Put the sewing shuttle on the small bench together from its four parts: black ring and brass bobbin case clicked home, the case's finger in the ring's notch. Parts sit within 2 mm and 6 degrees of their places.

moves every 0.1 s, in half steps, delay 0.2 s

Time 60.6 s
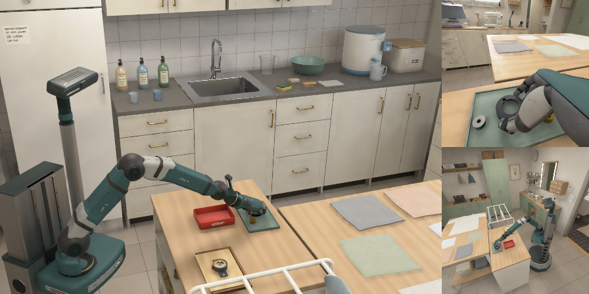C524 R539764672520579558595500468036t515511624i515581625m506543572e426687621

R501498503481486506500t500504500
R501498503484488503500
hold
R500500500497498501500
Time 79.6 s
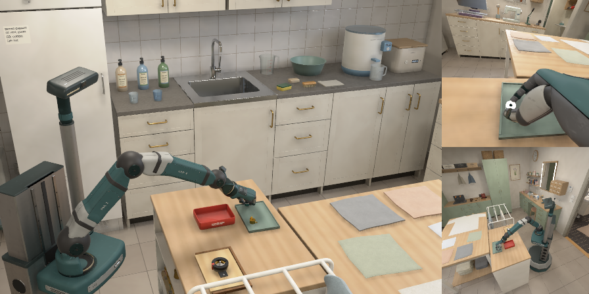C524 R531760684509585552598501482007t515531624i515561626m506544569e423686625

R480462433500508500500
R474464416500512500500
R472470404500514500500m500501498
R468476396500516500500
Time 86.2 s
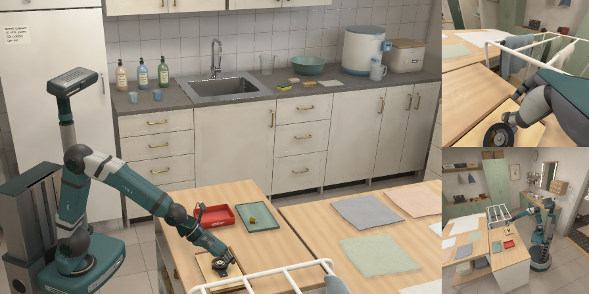C524 R509748574543583535562500422019t515523625i515571625m507543574e389667597

hold
hold
R511500532497490503500t500499500i500501500
R524500567493478506500
R534502592490470509500
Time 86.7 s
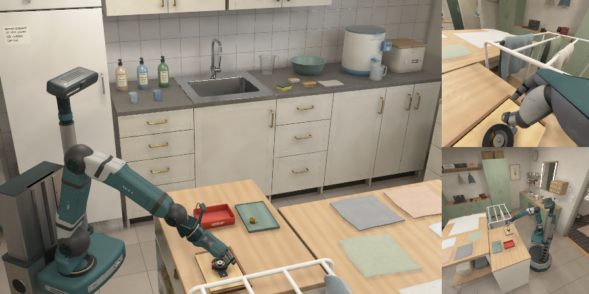C524 R510748578540584535566500425020t515523625i515571625m507543574e390667597

R537504601489468511500
R538504608489466511500
R539504613490466509500
R539504613488466508500
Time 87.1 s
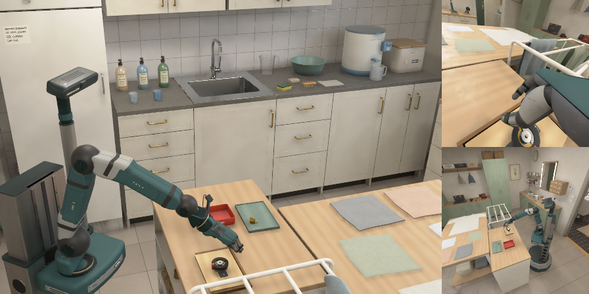C524 R516749595527589536580500439020t515522625i515572625m507543574e396669599

R539504613489466507500
R538506615489466507500
R538508615489466507500
R537510612488466504500
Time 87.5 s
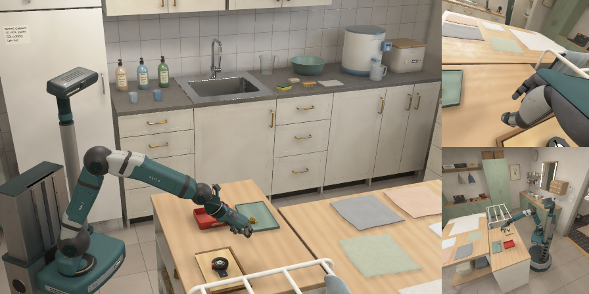C524 R524750617513593534592501460021t515522625i515572625m507543574e406672603

R536512610489468502500
R530512601491472501500
R528512592493476502500
R524512579493480502500
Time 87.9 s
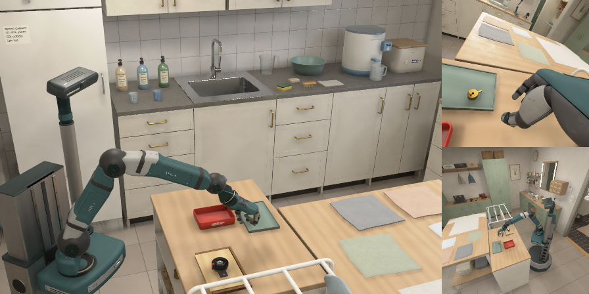C524 R531752638503596528598502482021t515522625i515572625m507543574e416678610

R520514565494482500500
R513518550496486500500
R508520535498492499500
R503514520
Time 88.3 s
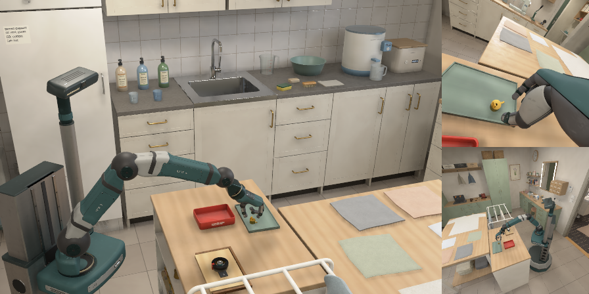C524 R535756652499597523600502496021t515522625i515572625m507543574e423683615

R501504509
hold
R500500500500500500500
R500502500
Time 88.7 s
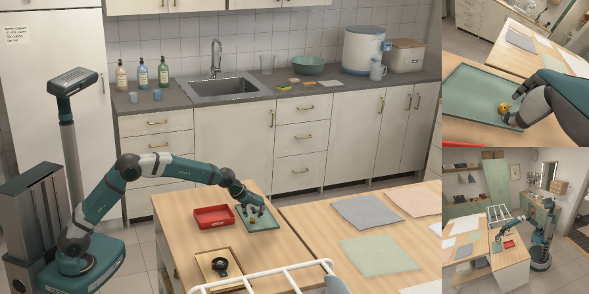C524 R535757654499597523600502497021t515522625i515572625m507543574e424684616

R499514504
R499528508500498500500
R499532508
R500526506
R499514504
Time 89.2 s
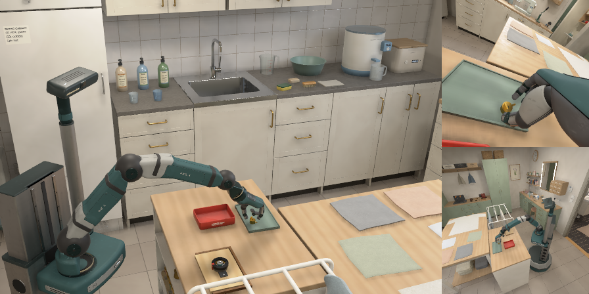C524 R535762655498597523600502498021t515522625i515572625m507543574e426685617

hold
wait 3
Rt500506500i500495500
hold
Rt500506500i500495500
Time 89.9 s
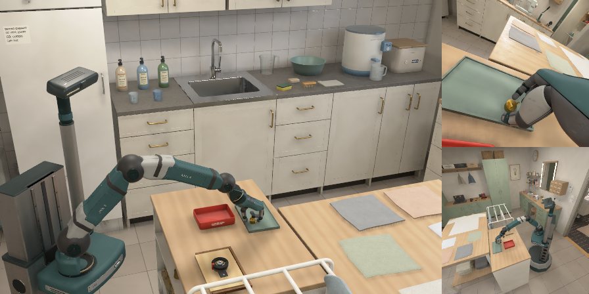C524 R535764656498597523600502498020t515522625i515572625m507543574e426686617

Rt500505500i500494500
Rt500505500i500495500
Rt500505500
Rt500503499i500496499
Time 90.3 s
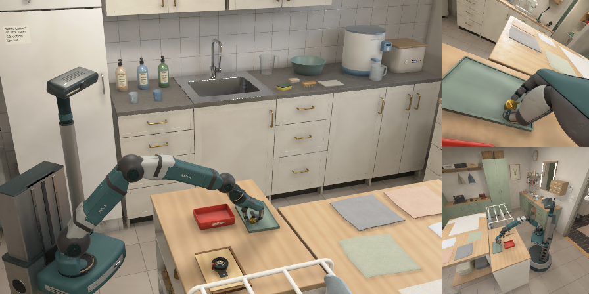C524 R535764656498597523600502498010t515529625i515565626m507543574e426686617

Rt500507497i501492497m500500497
Rt500508497i501491497
R500496500t501510498i502491498m500500497
R500488500i501492498m500500497
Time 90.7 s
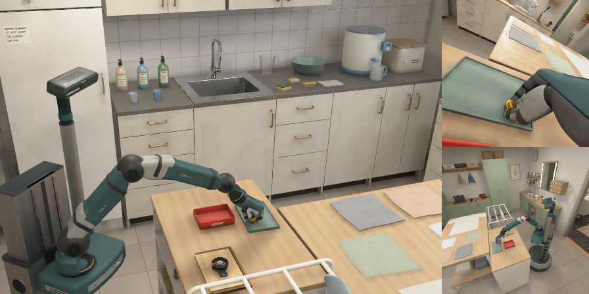C524 R535764656498597523600502498009t515530624i515564625m507543572e426686617

R498476495m500500497
R494466487500502500500t501509498i501491498m500500497
R486460469503506499500
R478460451504512500500m500500497
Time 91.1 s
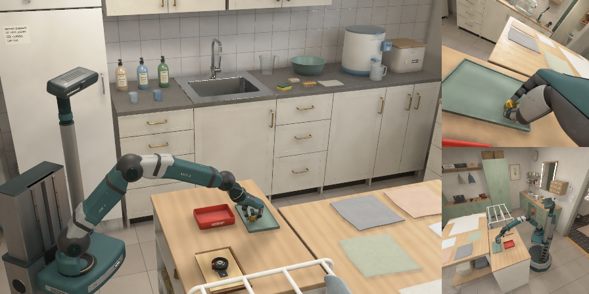C524 R535759654499597523600502497009t515530625i515564625m507543568e424684616

R468462430506518500500
R461466417508522501500m500500497
R457472405509526499500
R454478400509528499500
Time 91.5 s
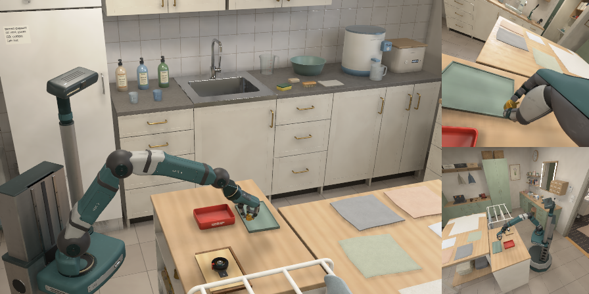C524 R528751640503596528599502483009t515530625i515564626m507544565e415677611

R453484397510530497500m500501498
R452488394510530497500
R450494394510530497500
R450498394510532497500
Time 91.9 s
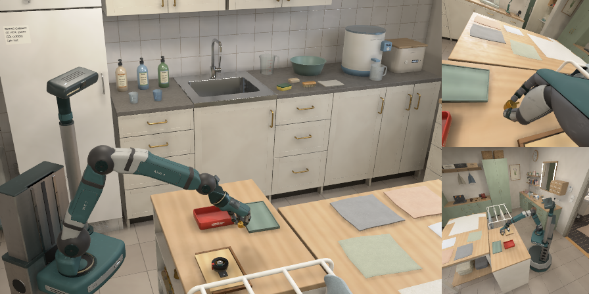C524 R519748622511594533594501465009t515530625i515564626m507544563e402671604

R451502396510532495500
R453504397508532495500
R457508405508530496500
R459512414506526496500
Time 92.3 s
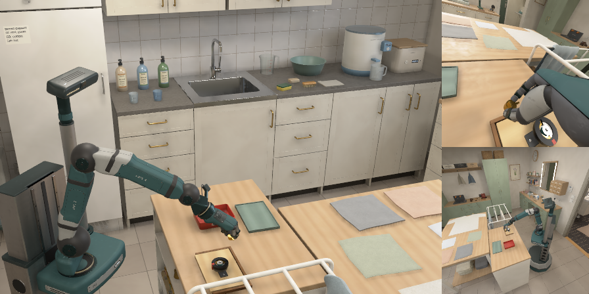C524 R510748602522590536584502445009t515530625i515564626m507545563e391667600

R466514425506522496500
R471518436504520495500
R480522452503514497500
R487524467501510498500
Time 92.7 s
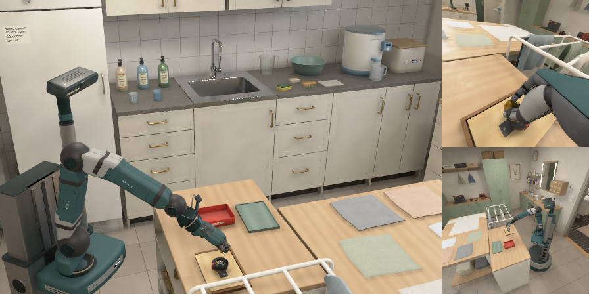C524 R502751586532588536572502431009t515530625i515564626m507545563e385666599

R494516483500504500500
hold
hold
hold
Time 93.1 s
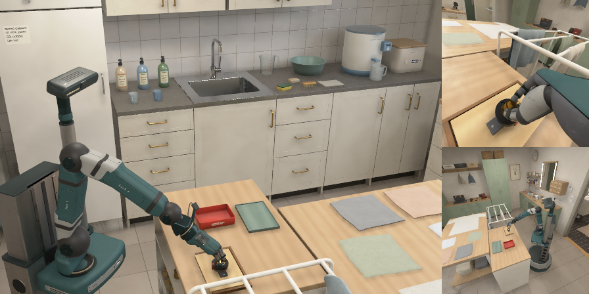C524 R501754583533587535570502429009t515530625i515564626m507545563e385666599

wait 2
R500506496497498503500
R498512493494496504500
R500514496495496502500
R500510500497498501500
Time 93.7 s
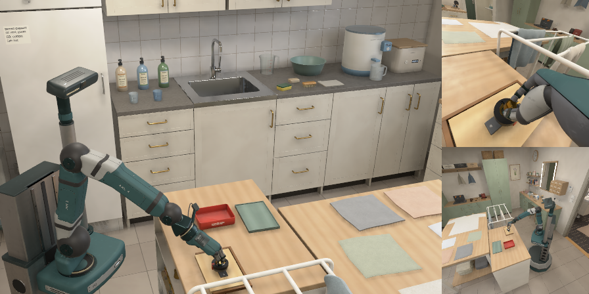C524 R501755582531589534572501430009t515530625i515564626m507545563e386666598

R501506503
hold
R499502504500500500500
R499502504500498500500
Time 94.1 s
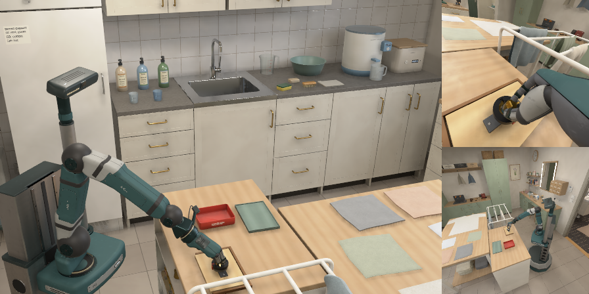C524 R501756582531589534572501431009t515530625i515564626m507545563e387667598

R500502504497496501500
R501502503497494503500
R503502503493492506500
R503500503490488509500
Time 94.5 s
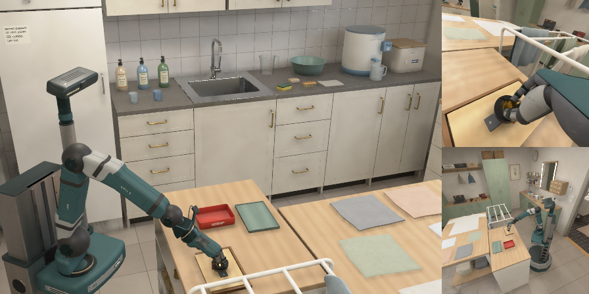C524 R501757583528590533574501433009t515531625i515564626m507545563e387667598

R506500502488482510500
R506502502485480511500
R507502505484476513500
R505502504485476511500
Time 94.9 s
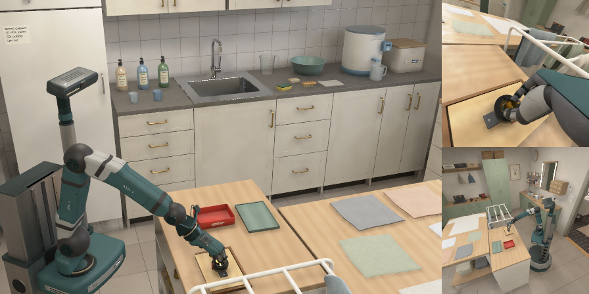C524 R501757583518595527582501443009t515531625i515564626m507545563e389667598

R503502503489484507500
hold
hold
R497500501507510494500
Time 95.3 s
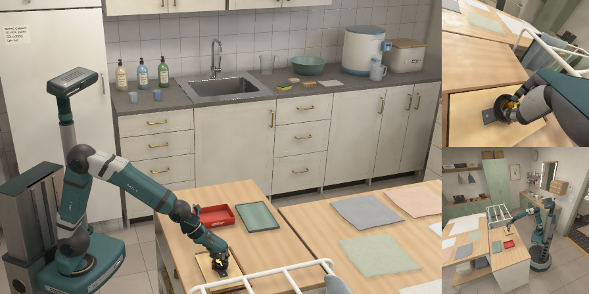C524 R502757583511597522587501451009t515531625i515564626m507545563e391667598

R494496498513518488500
R494496498514522486500
R494498498513518488500
R497500497512516490500
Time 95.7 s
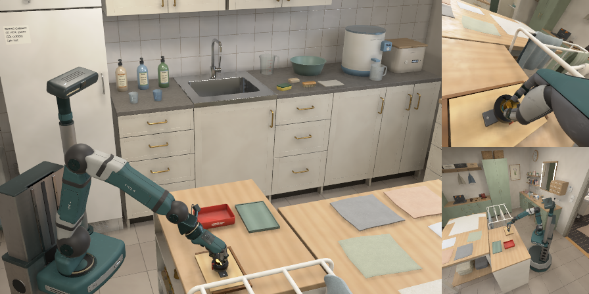C524 R501756583520594527582499442009t515530625i515564626m507545563e389667598

R497498497512516492500
R497500497512516492500
R496500499511514489500
R496500499
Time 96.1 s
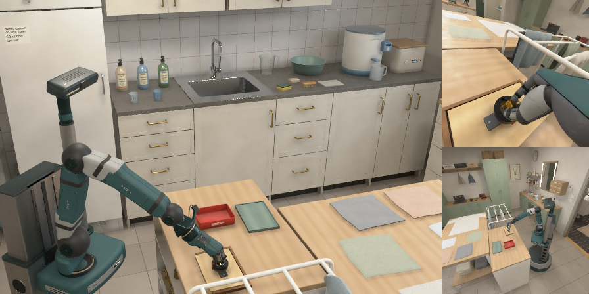C524 R501756583529590532575499433009t515530625i515564626m507545563e387666598

hold
hold
hold
R503502499502500507500
R504502500500498511500
